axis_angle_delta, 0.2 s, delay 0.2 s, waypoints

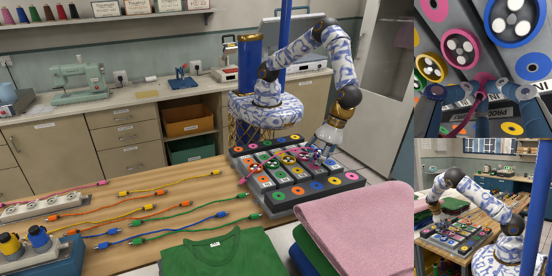R 565 -74 73, -4 -31 -95, 87 45 -18, 9, tips 0 -13 144, 10 5 143, -12 5 144. Base. Camera 1179 -643 612, -85 22 -48, 29 96 -7

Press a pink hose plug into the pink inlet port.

position: 0.0 -0.1 -1.9; rotation: -0.06 0.98 -0.20 0.2; gripper: 3.1; thumb: 0.0 3.0 -2.2; index: -3.3 -1.8 -3.1; middle: 3.6 -1.9 -3.4
base: 0.0 0.0 0.0
